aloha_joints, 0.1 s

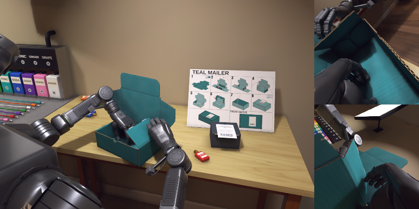R joints 31 14 -18 91 93 -37 -85, 591 -24 96, 69 57 -44, 3 59 80, 53, tips 15 13 124, 21 82 125, 4 81 125, -12 81 122, -28 83 109. L joints 62 17 -29 59 72 -97 -69, 575 145 17, 1 -1 -100, 3 100 -1, 42, tips 15 -18 124, 20 -76 125, 4 -75 125, -13 -76 122, -27 -77 109. Torso joints 262. Base. Camera -129 -514 608, 76 51 -40, 55 -84 -2
[1.089, 0.304, -0.501, 1.024, 1.253, -1.692, -1.203, 0.44, 0.015, -0.018, 0.124, 0.020, -0.076, 0.125, 0.004, -0.075, 0.125, -0.013, -0.076, 0.122, -0.027, -0.077, 0.109, 0.543, 0.238, -0.322, 1.591, 1.621, -0.646, -1.482, 0.55, 0.015, 0.013, 0.124, 0.021, 0.082, 0.125, 0.004, 0.081, 0.125, -0.012, 0.081, 0.122, -0.028, 0.083, 0.109, 0.262, 0.000, 0.000, 0.000]

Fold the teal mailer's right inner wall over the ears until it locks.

[1.075, 0.303, -0.498, 1.010, 1.257, -1.679, -1.222, 0.41, 0.014, -0.021, 0.124, 0.020, -0.076, 0.125, 0.004, -0.075, 0.125, -0.013, -0.076, 0.122, -0.027, -0.077, 0.109, 0.616, 0.292, -0.444, 1.618, 1.366, -0.642, -1.282, 0.55, 0.015, 0.013, 0.124, 0.021, 0.081, 0.125, 0.004, 0.081, 0.125, -0.013, 0.082, 0.122, -0.027, 0.083, 0.109, 0.262, 0.000, 0.000, 0.000]
